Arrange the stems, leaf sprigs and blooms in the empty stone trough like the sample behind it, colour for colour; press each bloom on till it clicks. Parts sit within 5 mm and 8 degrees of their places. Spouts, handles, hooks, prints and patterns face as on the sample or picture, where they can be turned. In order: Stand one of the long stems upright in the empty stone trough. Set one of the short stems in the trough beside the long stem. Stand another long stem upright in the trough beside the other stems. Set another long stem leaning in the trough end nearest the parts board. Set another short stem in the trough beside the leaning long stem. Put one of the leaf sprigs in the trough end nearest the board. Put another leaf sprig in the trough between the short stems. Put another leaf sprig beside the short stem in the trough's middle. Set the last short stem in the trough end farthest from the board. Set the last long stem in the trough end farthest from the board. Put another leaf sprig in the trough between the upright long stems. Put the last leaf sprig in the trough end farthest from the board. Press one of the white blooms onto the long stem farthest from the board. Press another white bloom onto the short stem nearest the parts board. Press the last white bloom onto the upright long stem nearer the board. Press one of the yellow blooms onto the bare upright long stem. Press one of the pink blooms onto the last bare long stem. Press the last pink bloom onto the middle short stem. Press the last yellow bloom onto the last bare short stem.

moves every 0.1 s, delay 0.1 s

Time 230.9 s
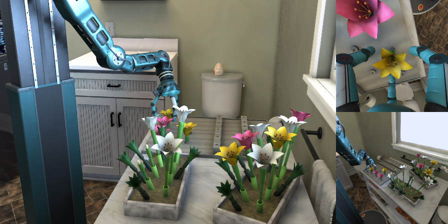C519 R500629624500600500454500589080t500452653i542524652m458524652e447557594

R500514500t500512500i490494500m510494500
R500509500t500512500i490494500m510494500
Rt500513500i490494500m510494500
Rt500513500i490494500m510494500
Rt500513500i490494500m511494500
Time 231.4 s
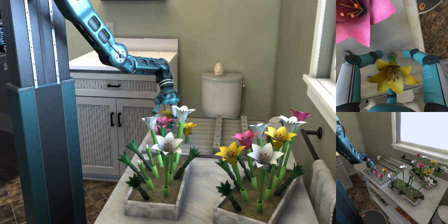C519 R500635624500600500454500589043t500473653i527515653m473516653e448556595

Rt500506500i496497500m505497500
Rt500506500i495497500m505497500
Rt500506500i495497500m505497500
hold
Rt500506500i495497500m505497500
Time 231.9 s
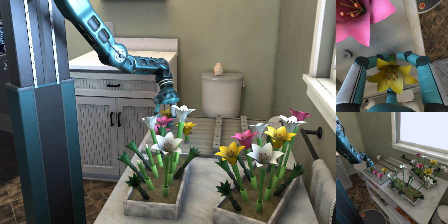C519 R500635624500600500454500589019t500485653i517510653m483510653e448556595

Rt500506500i495497500m505497500
Rt500501499i495497500m505497500
Ri497498500m503498500
Rt500518490i481489487m519489487
Rt500533479i466480470m535480470
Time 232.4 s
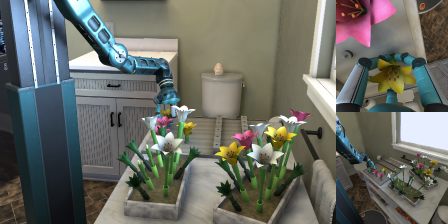C519 R500635624500600500454500589010t500488653i512507653m488507653e448556595

Rt500540468i458475453m543475452
Rt500539469m542475453
Ri459476455m542476454
Rt500537470i460477457m541476455
hold
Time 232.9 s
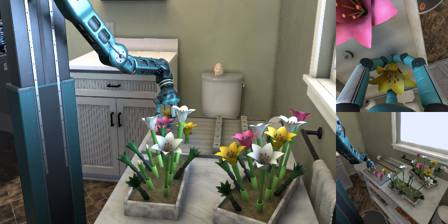C519 R500635623500600500454500589006t500491652i510506651m489506651e448556595

R499499501
R499495501
R499489501
R499480500
R500472497
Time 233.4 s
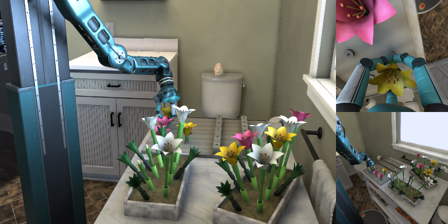C519 R500631624500600500454500589006t500491652i511506651m489507652e446557594

R502468486500499500500
R503468474
R504470463499499500500
R505472456499499499500
R505474453499499498500
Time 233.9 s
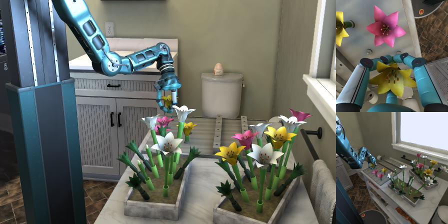C519 R502614609501600500453501588006t500491652i511506651m489507652e442563583

R506476452
R506477452499499499500
R507477452499498499500
R507477453
R506476453
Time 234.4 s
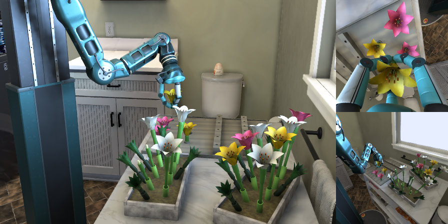C519 R505601583504600499451502587007t500491652i511506651m489507652e439567572

R506476453500499499500
R506476452
R506476452
R506475453500500500500
R505475453
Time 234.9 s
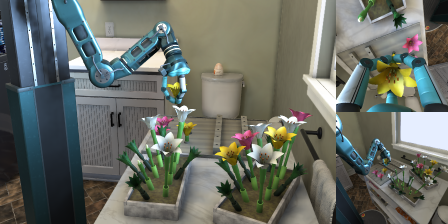C519 R508588558504600500450502587007t500491652i511506651m489507652e443567564

R505476453501500501500t500537471m542475454
R504477452
R503478450501500501500
R502480450502500502500
R502483449503501502500
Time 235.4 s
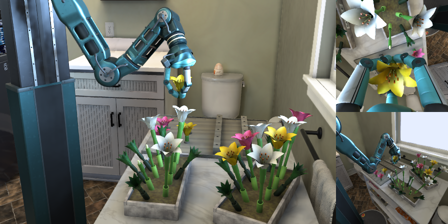C519 R510576532502600503450498587007t500491652i511506651m489507652e452562552

R501486448503501502500
R499489448503501503500
R498493447503501504500
R497498447503501504500
R496505447504502503500
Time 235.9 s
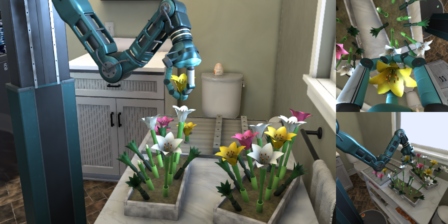C519 R510571504496599510452489587007t500491652i511506651m489507652e459555535

R495510449504502503500
R494516455503501503500
R494520464502501503500
R495522476502501502500
R497521486
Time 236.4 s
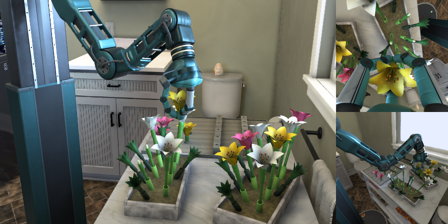C519 R507580482490598517455480587007t500491652i511506651m489507652e458550523

R498516494500500500500
R499511499
hold
hold
R500500500
